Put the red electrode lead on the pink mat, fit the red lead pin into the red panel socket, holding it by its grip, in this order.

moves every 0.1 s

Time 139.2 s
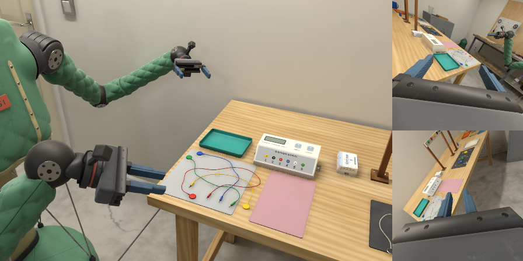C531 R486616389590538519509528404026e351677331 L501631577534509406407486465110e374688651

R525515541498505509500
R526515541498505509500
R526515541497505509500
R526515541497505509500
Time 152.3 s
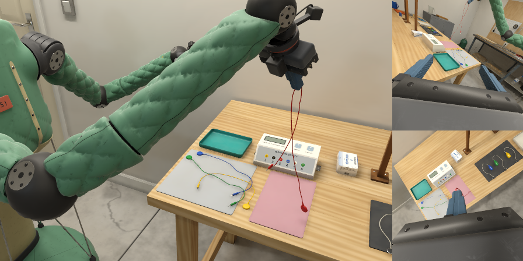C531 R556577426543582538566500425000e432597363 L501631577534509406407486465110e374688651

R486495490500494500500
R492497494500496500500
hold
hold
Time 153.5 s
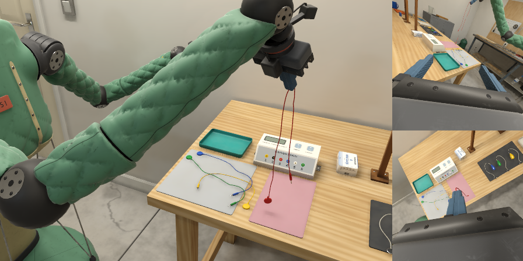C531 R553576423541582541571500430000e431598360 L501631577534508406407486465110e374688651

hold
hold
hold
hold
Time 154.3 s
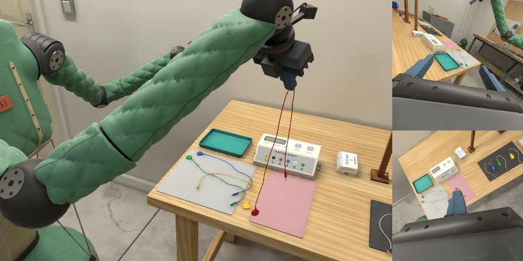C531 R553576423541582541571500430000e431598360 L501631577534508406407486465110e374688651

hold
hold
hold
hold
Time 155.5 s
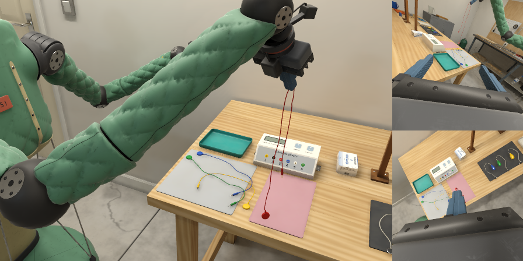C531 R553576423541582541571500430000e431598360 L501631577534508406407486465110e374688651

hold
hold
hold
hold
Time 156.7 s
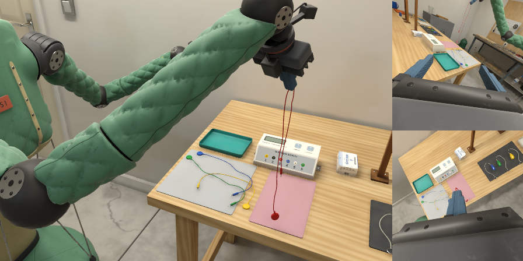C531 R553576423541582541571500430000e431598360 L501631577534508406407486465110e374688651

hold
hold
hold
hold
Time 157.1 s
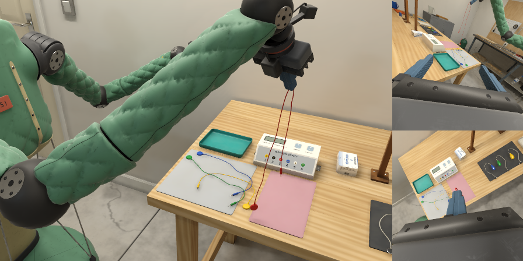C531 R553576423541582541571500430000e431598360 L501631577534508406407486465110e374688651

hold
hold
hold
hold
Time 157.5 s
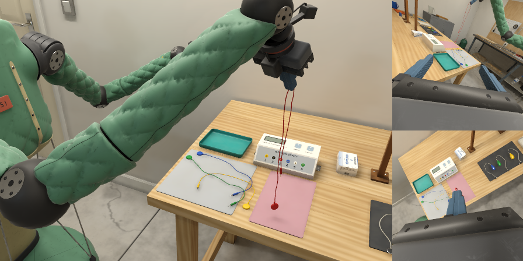C531 R553576423541582541571500430000e431598360 L501631577534508406407486465110e374688651

hold
hold
hold
hold
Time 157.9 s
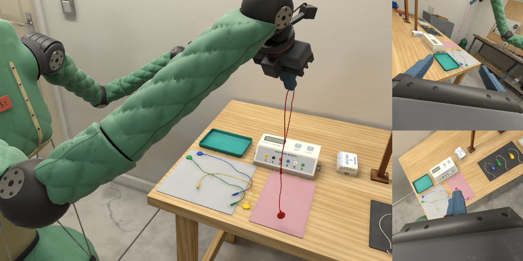C531 R553576423541582541571500430000e431598360 L501631577534508406407486465110e374688651

hold
hold
hold
hold
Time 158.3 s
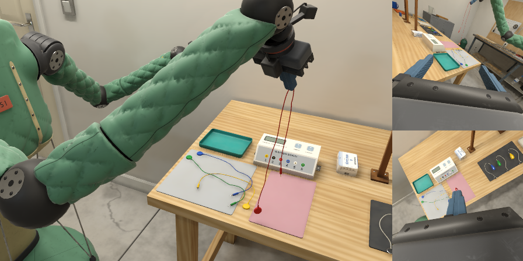C531 R553576423541582541571500430000e431598360 L501631577534508406407486465110e374688651

hold
hold
hold
hold
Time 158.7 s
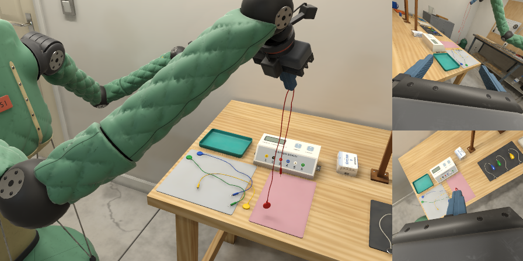C531 R553576423541582541571500430000e431598360 L501631577534508406407486465110e374688651

hold
hold
hold
hold
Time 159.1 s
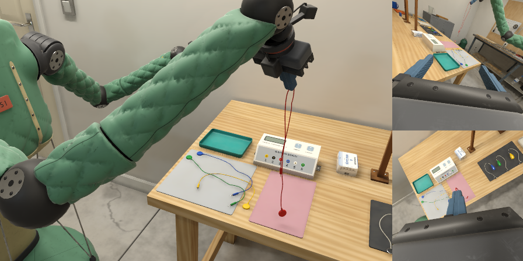C531 R553576423541582541571500430000e431598360 L501631577534508406407486465110e374688651

hold
hold
hold
hold
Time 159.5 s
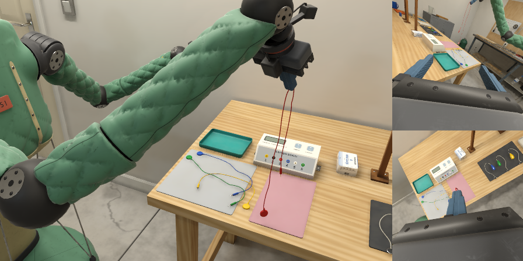C531 R553576423541582541571500430000e431598360 L501631577534508406407486465110e374688651

hold
hold
hold
hold
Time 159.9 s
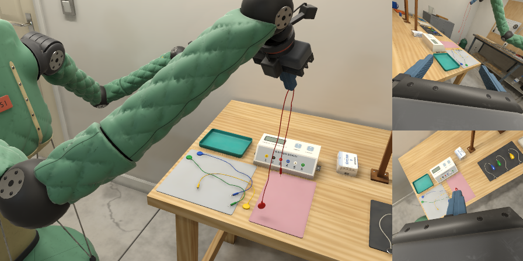C531 R553576423541582541571500430000e431598360 L501631577534508406407486465110e374688651

hold
hold
hold
hold
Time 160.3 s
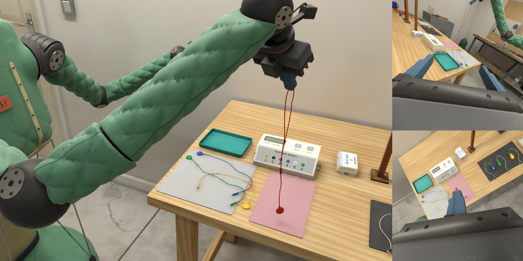C531 R553576423541582541571500430000e431598360 L501631577534508406407486465110e374688651

hold
hold
hold
hold
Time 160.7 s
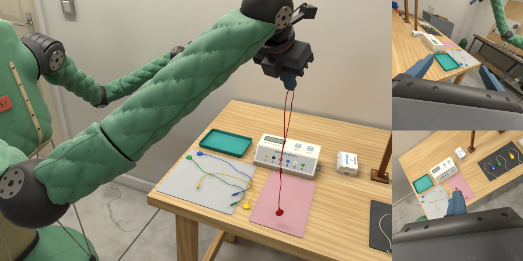C531 R553576423541582541571500430000e431598360 L501631577534508406407486465110e374688651

hold
hold
hold
hold
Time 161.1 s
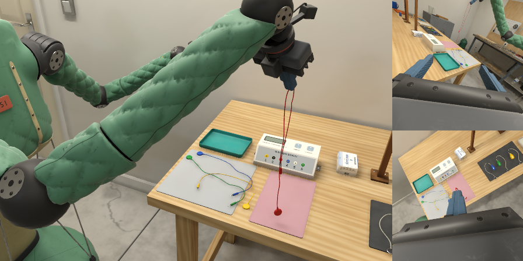C531 R553576423541582541571500430000e431598360 L501631577534508406407486465110e374688651

hold
hold
hold
hold
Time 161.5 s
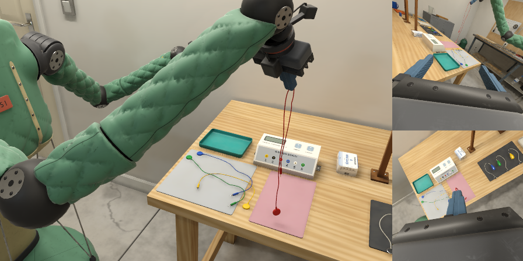C531 R553576423541582541571500430000e431598360 L501631577534508406407486465110e374688651

hold
hold
hold
hold
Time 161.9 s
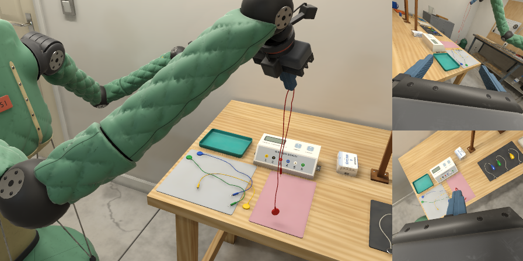C531 R553576423541582541571500430000e431598360 L501631577534508406407486465110e374688651

hold
R502509502
R506518505500501501500
R511518516
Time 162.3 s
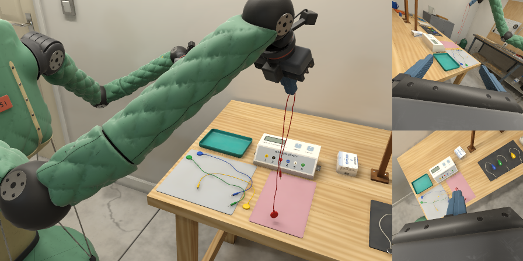C531 R554581424540582540571500429000e431599361 L501631577534508406407486465110e374688651

R514510527
R516506533
R515504532
R515504533
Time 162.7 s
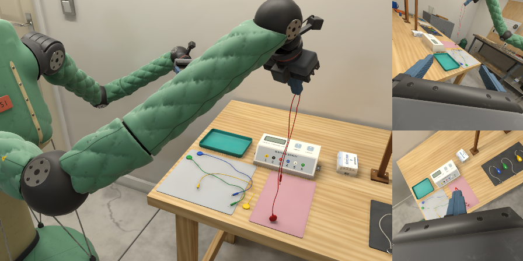C531 R562585437540582540570501429000e437599370 L501631577534508406407486465110e374688651

R516504533
R516504532
R515506532
R514510530500500499500
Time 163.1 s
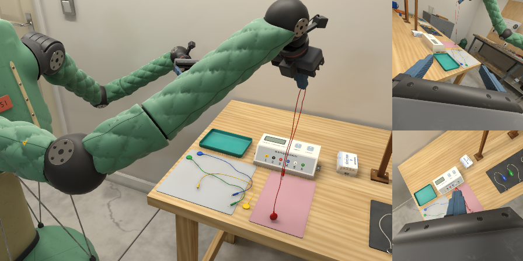C531 R569587451540582540570501429000e443597382 L501631577534508406407486465110e374688651

R512515527e513506532 Le504499499
R508522518
R504529508
R501532499
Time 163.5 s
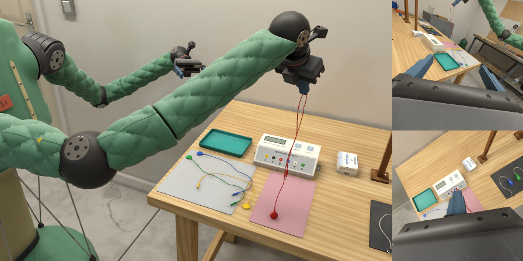C531 R573595459540582540571500429000e445601388 L501631577534508406407486465110e374688651

R499533497
R495532493
R491530486
R484526472
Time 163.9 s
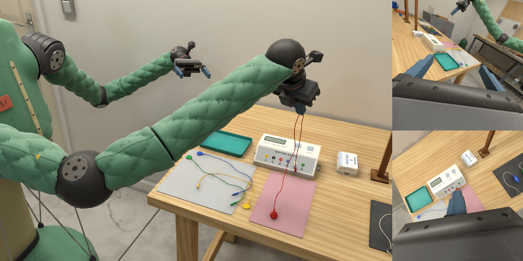C531 R572611456540582540570500429000e443610383 L501631577534508406407486465110e374688651

R478523461
R475520455e480526468
R474521455
R477524460
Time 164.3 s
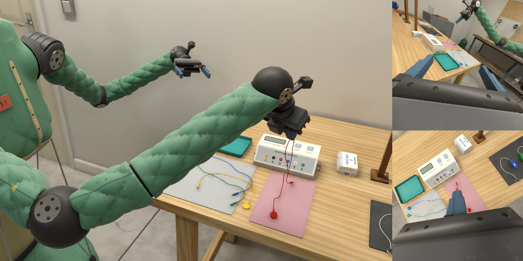C531 R563621439541582540570500429000e433621367 L501631577534509406407486465110e374688651

R480530465
R488541476
R496548487
R500552495
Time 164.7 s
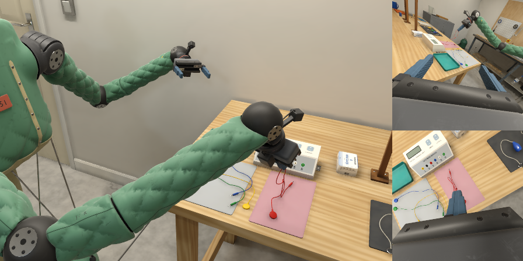C531 R558637429541582540571500429000e425631359 L501631577534509406407486465110e374688651

R501553497
R504551503 L498498500
R507546509
R509539514
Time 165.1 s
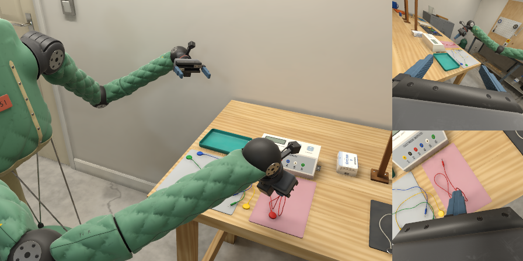C531 R560659430540582541571500429000e423641361 L501631577534509406407486465110e374688651

R509530514
R507521511e508512520 L499498499
R504514508
R501506504
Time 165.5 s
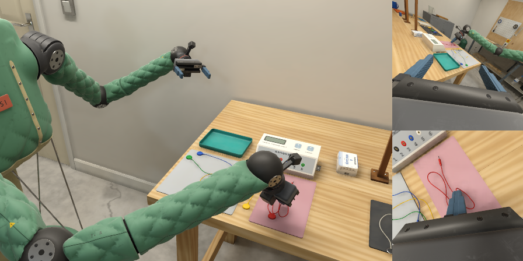C531 R564670435540582541571500429000e425646367 L501631577534508406407486465110e374688651

R499501501
hold
hold
R499498500
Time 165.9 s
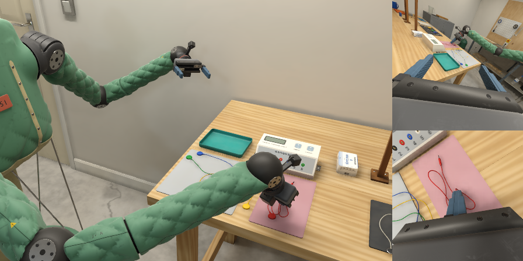C531 R564671435540582540571500429000e425646367 L501631577534509406407486465110e374688651

hold
R499498500
R499498500
hold
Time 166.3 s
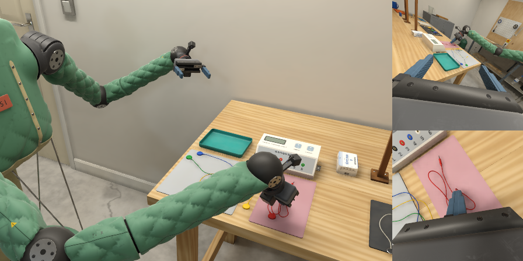C531 R564671435540582540571500429000e425646367 L501631577534508406407486465110e374688651

hold
hold
hold
hold
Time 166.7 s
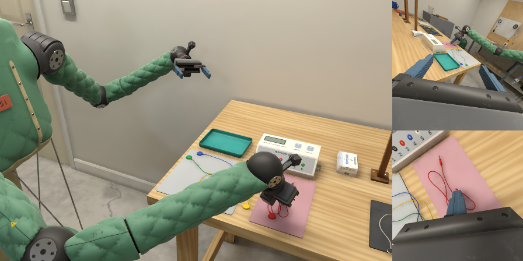C531 R564671435540582540571500429000e425646367 L501631577534508406407486465110e374688651

hold
hold
hold
hold
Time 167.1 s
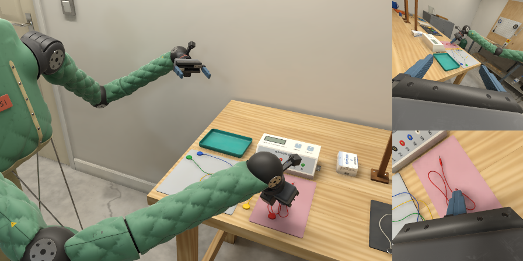C531 R564671435540582540571500429000e425646367 L501631577534508406407486465110e374688651

hold
hold
hold
hold
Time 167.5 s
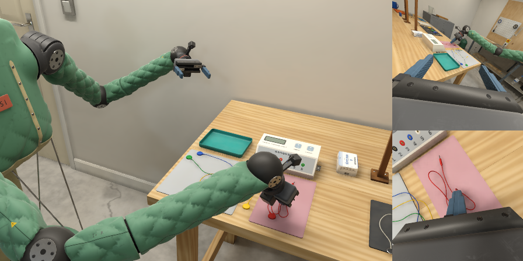C531 R564671435540582540571500429000e425646367 L501631577534508406407486465110e374688651

hold
hold
hold
hold
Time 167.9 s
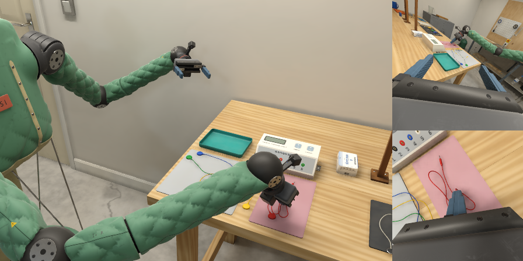C531 R564671435540582540571500429000e425646367 L501631577534508406407486465110e374688651

hold
hold
hold
hold
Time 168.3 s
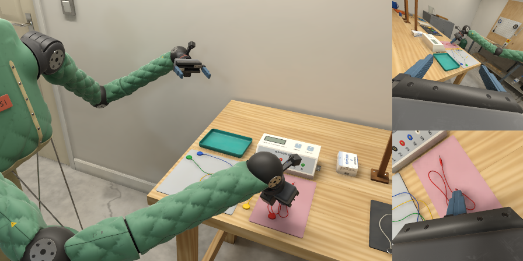C531 R564671435540582540571500429000e425646367 L501631577534508406407486465110e374688651

hold
hold
hold
hold
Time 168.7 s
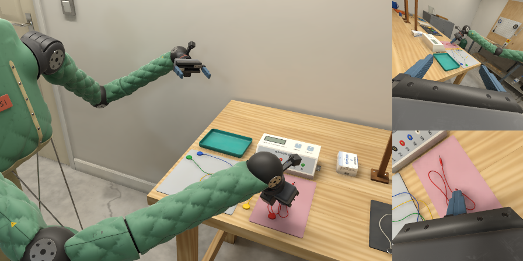C531 R564671435540582540571500429000e425646367 L501631577534508406407486465110e374688651

hold
hold
hold
hold
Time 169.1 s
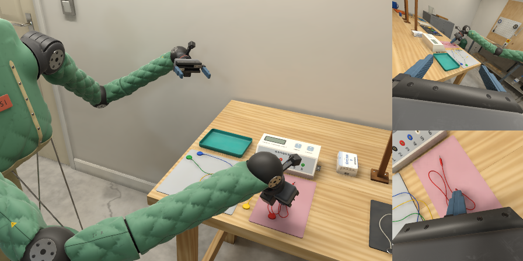C531 R564671435540582540571500429000e425646367 L501631577534508406407486465110e374688651

R499498500500500500520
hold
hold
hold
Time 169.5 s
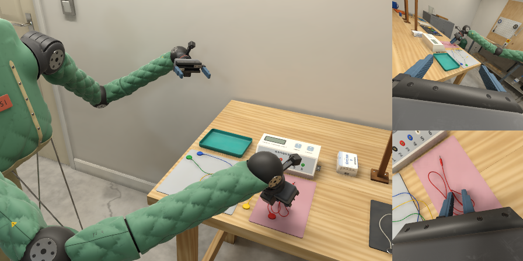C531 R564671436540582540571500429020e425646367 L501631577534508406407486465110e374688651

R499494499
R498484499501500499500
R501477506502499498500
R508476518503498496500
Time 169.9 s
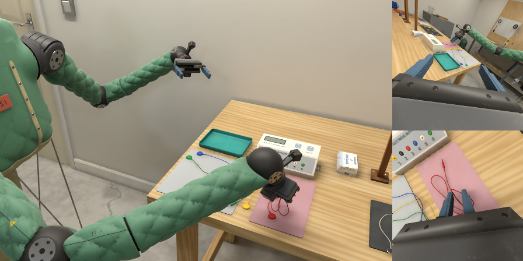C531 R564666436541581542571500429020e426644367 L501631577534509406407486465110e374688651

R515481531505497495500
R519489538506497495500
R518498537506497494500
R515506531506498494500
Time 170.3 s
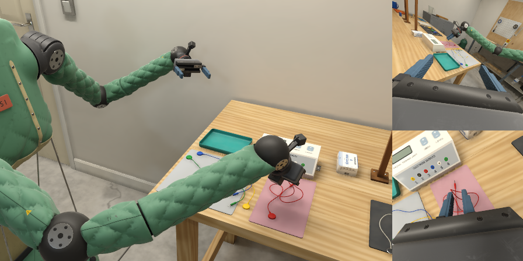C531 R572661451545575549574500433020e431644377 L501631577534508406407486465110e374688651

R510510522505498495500
R506510515
R503507508502499498500
hold
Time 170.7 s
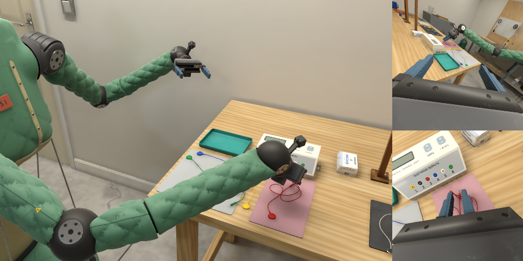C531 R576666458547570554575500434020e433648383 L501631577534509406407486465110e374688651

R499500501
hold
hold
hold
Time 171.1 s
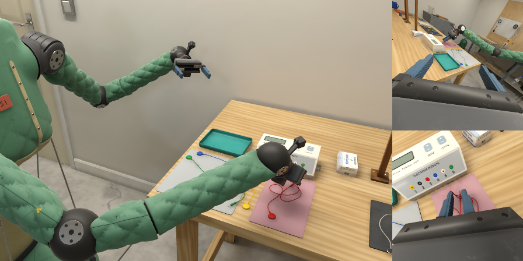C531 R576666458547570554576500435020e433648383 L501631577534508406407486465110e374688651

R498498498498500503500
R497499495496500506500
R496500493494500510500
R495502491492501513500
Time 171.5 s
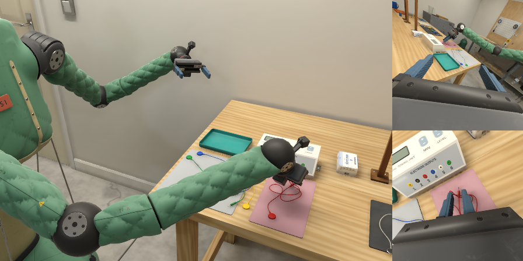C531 R575667457541576551575503434020e435644384 L501631577534508406407486465110e374688651

R495500491491501515500
R495501490490500515500
R495500490490500515500
R495500489490500515500
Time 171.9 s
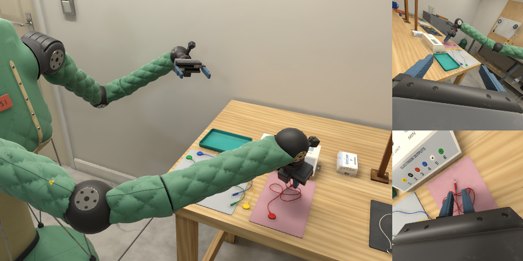C531 R573668452521590538573511433020e441633390 L501631577534508406407486465110e374688651

R494500490491500514500
R494500490491500515500
R494499490491501515500
R494499491491500514500
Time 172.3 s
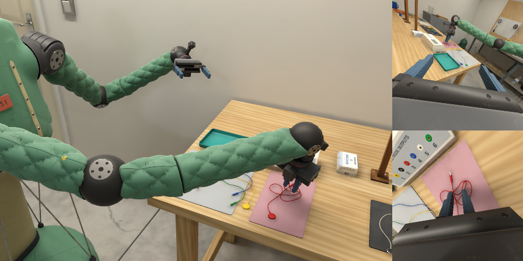C531 R572669449503596528570518431020e447623401 L501631577534509406407486465110e374688651

R494499491491500513500
R494498493492500511500
R494498494494500508500
R494498495496500505500
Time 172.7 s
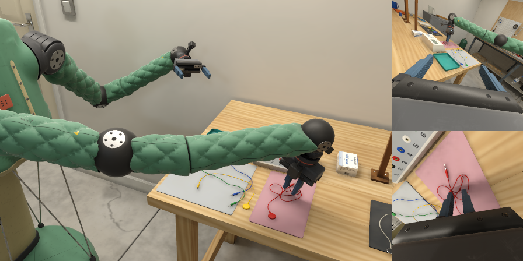C531 R571669446486598517567522429020e451614416 L501631577534508406407486465110e374688651

R494499497
R494498499499500501500
hold
hold
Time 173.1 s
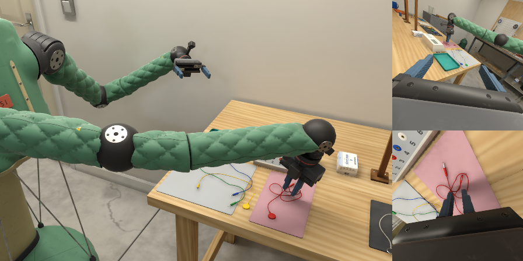C531 R570669445485597516566522428020e452613419 L501631577534509406407486465110e374688651

R496498500
hold
R493497501500497499500
R490496501500494498500
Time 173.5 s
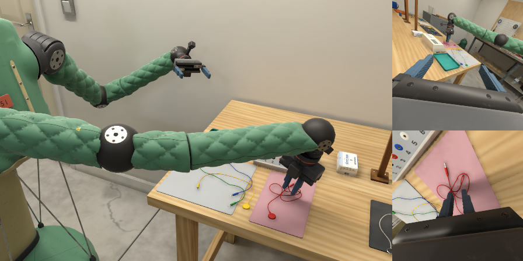C531 R570669446485598515568522430020e452613419 L501631577534508406407486465110e374688651

R488495501499491498500
R488494503499489498500
R489494504499488498500
R490495503499490499500
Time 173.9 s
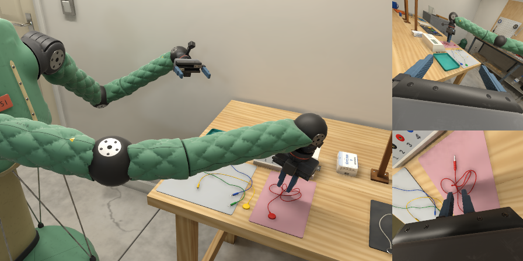C531 R566667447486598511579518441020e450616410 L501631577534508406407486465110e374688651

R492496502499493499500
R493497502500495499500
hold
R497498499500499500500
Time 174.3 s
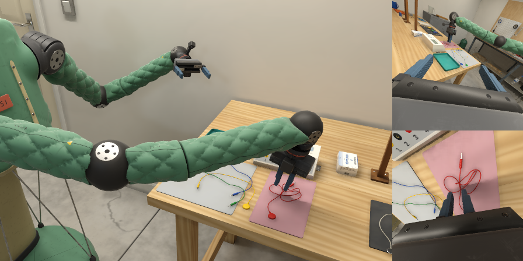C531 R564667448486599510583517446020e449617407 L501631577534509406407486465110e374688651

hold
hold
hold
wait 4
R499497501503502497500
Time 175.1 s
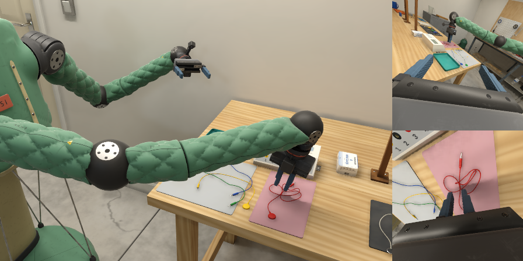C531 R564667447486599510583517446020e449617407 L501631577534508406407486465110e374688651

R501496503505504494500
R504495504508505490500e495515489
R506494507509506487500
R506494507510507486500
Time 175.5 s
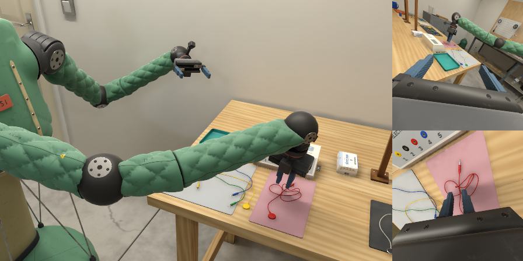C531 R566666449500598519581512442020e446623398 L501631577534509406407486465110e374688651

R507493508511508486500
R507494508511507487500
R507494507511507487500
R506497507511507486500
